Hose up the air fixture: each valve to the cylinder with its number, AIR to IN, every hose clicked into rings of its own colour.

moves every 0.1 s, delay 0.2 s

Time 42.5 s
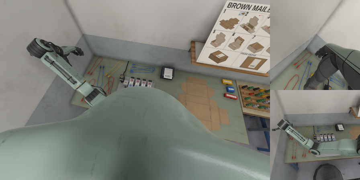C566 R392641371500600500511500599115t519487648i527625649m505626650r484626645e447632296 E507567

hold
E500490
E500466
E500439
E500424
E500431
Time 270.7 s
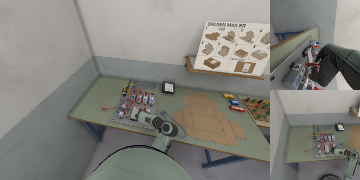C546 R518666348502566575401491511008t522537629i524576631m508552589r486548580e503668244 E507546

hold
hold
Ri500498500
R500501500t500504499i500495500
R500502500
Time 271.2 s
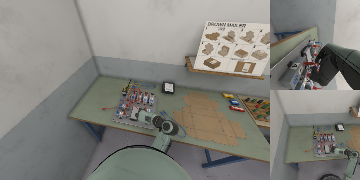C546 R519665349502566575401490511007t522537629i524575630m508552590r486548580e504668245 E507546

Rt500504500i501495500
R500501500i501495500
R500501500t500502500i501495500
R500502500t500503500i500495500
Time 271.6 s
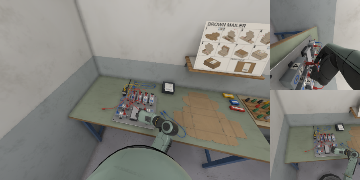C546 R519666349502566575401490511001t522541628i524570631m508552590r486548580e504668245 E507546

R500502500t500504500i500495500
R500504500t500504500i500495500
R500506500t500500499i500499500
R500508500t502509495i502491494m500500498r500500498
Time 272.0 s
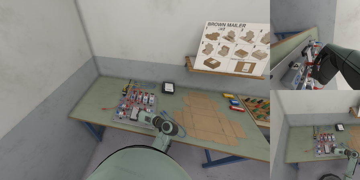C546 R519666349502566575401490511000t522544629i525565631m508552590r486548580e504668245 E507546

R500510501t503518490i504482488m500499496r500500496
R500511501t505525486i505477483
R500512500t506523487m500500496r500500496
Rt506521488i505478485m500500496r500500497
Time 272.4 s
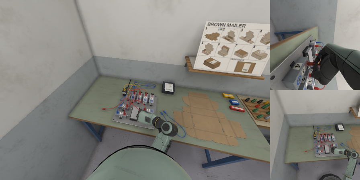C546 R519668349502565576401490511000t521546627i525564630m508553588r486548578e503668244 E507546

Rt506520489m500500496r500501497
Rm500500496r500501497
Rm500500496r500501497
hold
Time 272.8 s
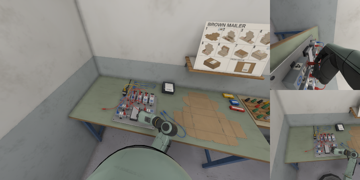C546 R519669350502566576401490511000t520549625i525563629m508552583r486548573e504668244 E507546

R501511499m500500497r500501497
R500511500
R500512501m500501498r500501498
hold
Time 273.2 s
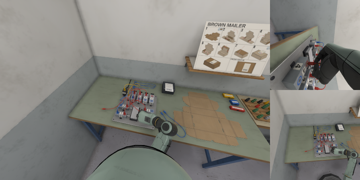C546 R519669350502566575401490511000t519549625i525564629m508552578r486550570e504668244 E507546

hold
hold
R500512501
R500512502
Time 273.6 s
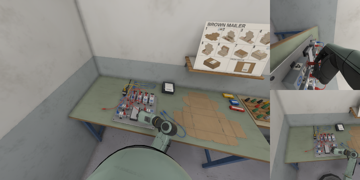C546 R518669350502566575401490511000t519549625i525563629m508553576r486551568e504668245 E507546

R500512501500500499500
hold
hold
hold
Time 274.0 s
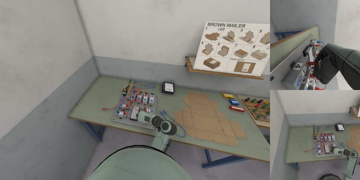C546 R518669351502566575401491511000t518550624i526562627m508553576r486551568e504668245 E507546

R501512502
hold
hold
hold
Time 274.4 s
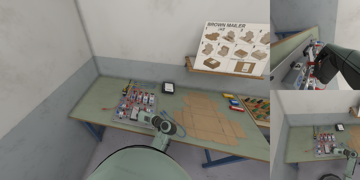C546 R518669351502566575401491511000t518550624i526562627m508553576r486551568e504668245 E507546

R500508499
Rt507518490i504481488m500501499r500501500
R500504500t506510495i502489493m500500502r500500502
R500501500499500500500t504494503i499506500m500500505r500498507
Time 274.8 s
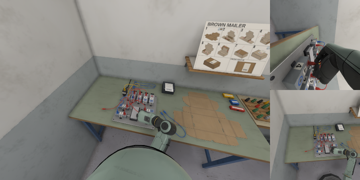C546 R518670351503566575401491511000t518550625i526561628m508553576r486551568e504668245 E507546

R500500500t503484505i497518503m500497510r500498508
R500500500t503482505i497520503m500498510r500499507
R500498500t502485503i498513502m500500507r500499506
R500495499t501495499i499504500m499502505
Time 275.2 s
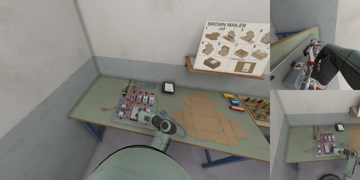C546 R518670351503567574401491511000t521544627i525568628m508552582r486549574e504668245 E507546

R500488496
R499480493i500499500
R498471488499500500500t500501500m501500500
R496466488497500500500m500500499
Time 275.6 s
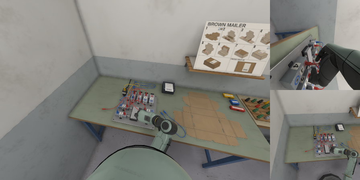C546 R518666349503567574401491511016t522532628i523581630m507553590r486548580e504668245 E507546

R489469503490501501500
R480475521484503503500
R472480530481506504500
R466483530481508504500
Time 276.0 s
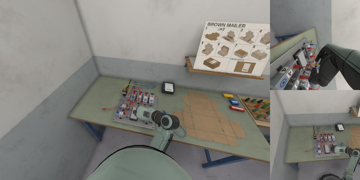C546 R514652348503574567401492514015t522532629i523580630m508553589r486548580e509668253 E507546

R459487526483511505500
R454492522485515506500
R451497518486517506500
R449501516488518506500
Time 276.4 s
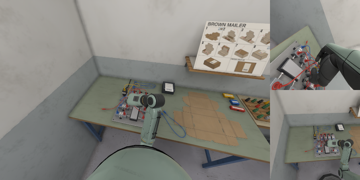C546 R501647358506589546404492528015t522532629i523580630m508553589r486548580e513663276 E507546

R449505514490518506500
R449507512491519507500
R450510510491520507500
R451513509492520506500
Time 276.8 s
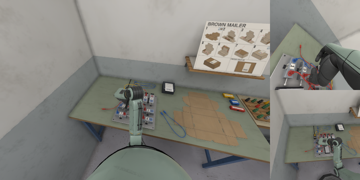C546 R476648365507597523419493558015t522532629i523580630m508553589r486548580e503660284 E507546

R453518508493520506500
R455524507493519506500
R458530506494519506500
R461533505495519506500
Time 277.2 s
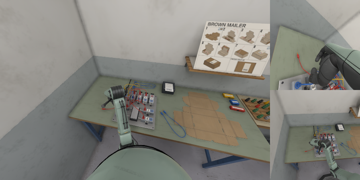C546 R454654368503600508441496581015t522532629i523580630m508553589r486548580e493659285 E507546

R468532503496516505500
R474529501497513504500
R481524501498510503500
R487518500499507502500
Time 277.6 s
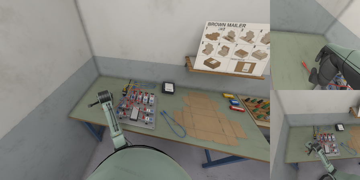C546 R438667370497600499465500594015t522532629i523580630m508553589r486548580e486660282 E507546

R493510499
R498503500500501501500
hold
R501500500
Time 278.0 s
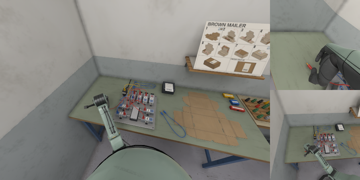C546 R433673370494600498473501596015t522532629i523580630m508553589r486548580e485660279 E507546

hold
hold
R499505503499500504500
R498511506498500509500
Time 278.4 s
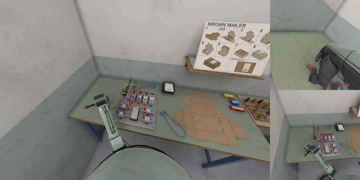C546 R433673370493600497473501596015t522532629i523580630m508553589r486548580e485660279 E507546

R499517507497500513500
R499519507496501515500
R502517505497501513500
R505514503498501510500
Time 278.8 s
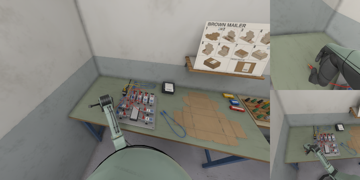C546 R431679372479598493473501596015t522532629i523580630m508553589r486548580e488661278 E507546

R504513501
R501513500
R500512500
R500509500
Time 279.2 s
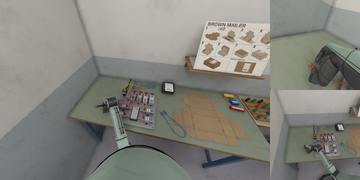C546 R432685373468594491474500597015t522532629i523580630m508553589r486548580e492663276 E507546

R500506499
R500504500
R500502500
hold
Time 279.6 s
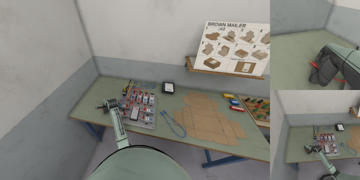C546 R432689373468594491474500597015t522532629i523580630m508553589r486548580e492663274 E507546

hold
Rt500503500i500497500
Rt500504500i501495500
Rt500504500
Rt500503500i501495500
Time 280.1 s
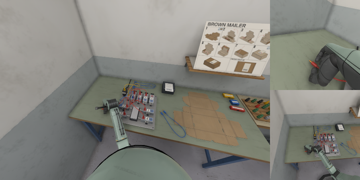C546 R432689373468594491474500597013t522534629i523579631m508553589r486548580e492663274 E507546

Ri500495500
Rt500502500i500495500
Rt499502500i500495500
Rt500503500i501495500
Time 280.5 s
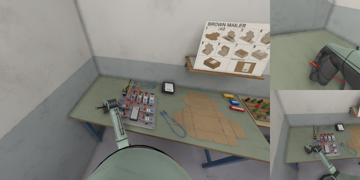C546 R432689373468594491474500597006t523537629i524572631m508553589r486548580e492663274 E507546

Rt500503500i501495500
Rt500500499i500498499
Rt500503498i500497497m500500498r500500497
Rt501506497i501494496m500500496r500500496
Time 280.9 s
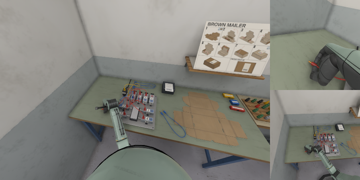C546 R432689373468594491474500597002t522539629i525568632m508553589r486548580e492663274 E507546

hold
Rt501505499i501495499m500500496r500500497
Rt500503500i500498500m500500496r500500497
Rr500500497
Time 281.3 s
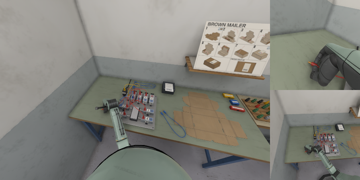C546 R432689373468594491474500597000t522540628i525567630m508553585r486548576e492663274 E507546

Rt501503499i500497498m500500496r500501497
R500495500r500501497
R500485501
R503474505502497499500m500501498r500501498
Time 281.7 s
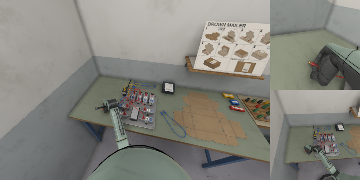C546 R432689373468594491474500597001t522540628i524567631m508553580r486549572e492663274 E507546

R508467511505493496500
R514464517508488494500r500501499
R520463522510484492500
R524463523511483491500
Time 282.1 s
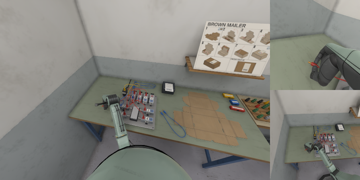C546 R434679376471595493470497595001t522540628i525567631m508554578r486550570e491662279 E507546

R526462522512483491500
R529464520512484491500t501504499i501496498
R533467517511485492500t501505498i501495497m500500499r500501499
R538471515511485493500t501506498
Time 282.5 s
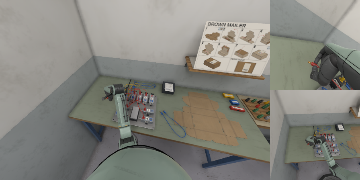C546 R446660387485599506443486581001t522540628i525567631m508554578r486551569e492656291 E507546

R542476513511485493500i501494497m500500498r500501499
R545481511511485493500t501507497i501493496r500500499
R547484509511486493500
R548484508512487493500t502508497i502492497
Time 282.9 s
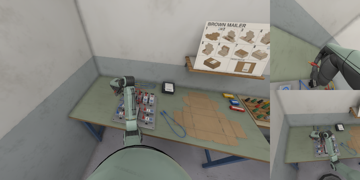C546 R461649394492598519426481565001t522541628i525567630m508554577r486552568e498652300 E507546

R548484507512487493500t502506498i501494497
R548485507512486494500
R549488507512486494500t501505498i500495497
R550493506512487493500t501506498
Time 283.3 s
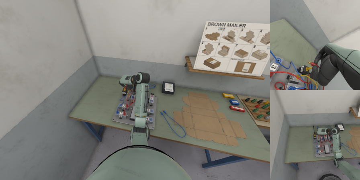C546 R485641399496592539411480541000t522541628i525567631m508554576r486551568e509649304 E507546

R551498505512487492500t501505498
R550505504511487492500t501503499i500496498
R550512504511488493500m500500501r500500501
R550517503512488493500m500500502
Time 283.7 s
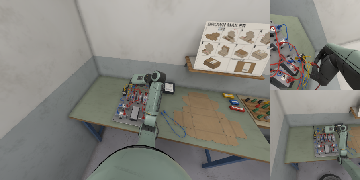C546 R505638402496585553404483520000t522541628i525567631m508554576r486551568e521646305 E507546

R549519502512488493500
R547522502511488493500
R546525501511489493500
R536529501509492494500
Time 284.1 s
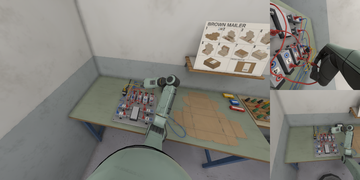C546 R527644404493574566400491499001t522540629i525567631m508554577r486552568e531645303 E507546

R520532501505496496500r500499501
R507531500502498498500t502505498i501496498
R501524499t501506498i501495498m500500499r500500499
R499515499i501494497
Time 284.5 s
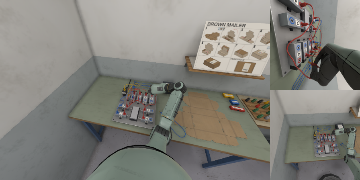C546 R543658405488566574401500485001t522540629i525567631m508554578r486551569e537644301 E507546

Rt501504499i501496498
hold
Rm500500501r500500501
R500500500
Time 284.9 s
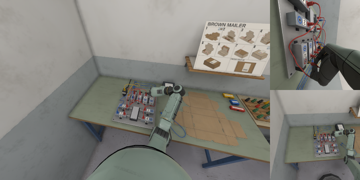C546 R543664404489566575401500485001t522541629i525567631m508554577r486551568e537646299 E507546

hold
R498502502501500498500
R495505504501500495500
R494507504501500495500
R496507502
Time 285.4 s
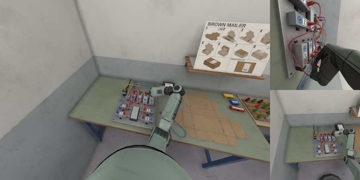C546 R543664404489566575401501485001t523540629i525567631m508554578r486551569e536646299 E507546

R499506500
R501505500
R500504500
R499503501
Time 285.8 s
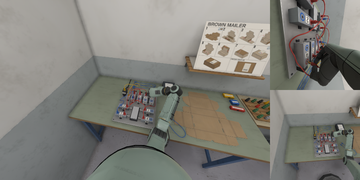C546 R541667406493565576401506485001t523540629i525567631m508554578r486551569e535647299 E507546

R498502501
R500501499
R501501497
R501501495
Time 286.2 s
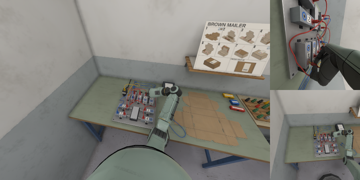C546 R541669406492565576401506485001t523540629i525567631m508554578r486551569e534647299 E507546

R501502494i500496498
R501502494t502505498
R501502495t502506497i501495497m500500499r500500499
R501501496i501494497
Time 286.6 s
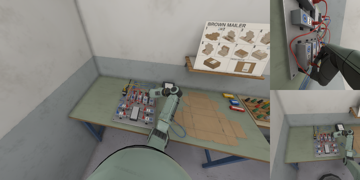C546 R541669404493565576401506485001t523541629i525567631m508554578r486551569e534648297 E507546

Rt501506497i501493496
R500501499t501507497i502492496m500500499
hold
hold
